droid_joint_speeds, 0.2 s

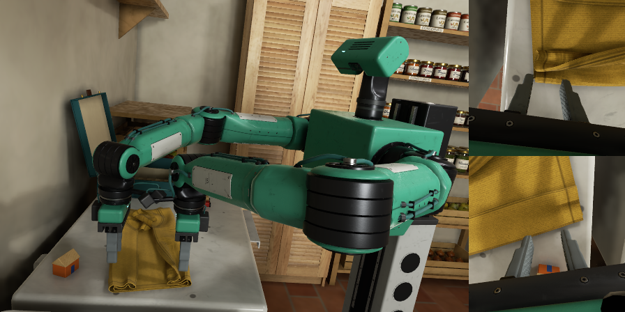R joints 93 -7 -101 48 100 -84 -119, 698 108 64, -1 -1 -100, 11 99 -1, 38. L joints 97 37 -103 108 93 -80 63, 549 139 57, 1 0 -100, -13 -99 0, 36. Torso joints 583. Base. Camera 653 824 473, -26 -94 -24, -96 24 11

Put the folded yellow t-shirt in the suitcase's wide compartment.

[-0.08, -0.22, -0.06, -0.22, 0.02, 0.09, -0.46, 0.66, -0.03, -0.03, -0.04, 0.04, -0.06, 0.04, 0.62, 0.67, -0.009, 0.000, 0.000, 0.00]
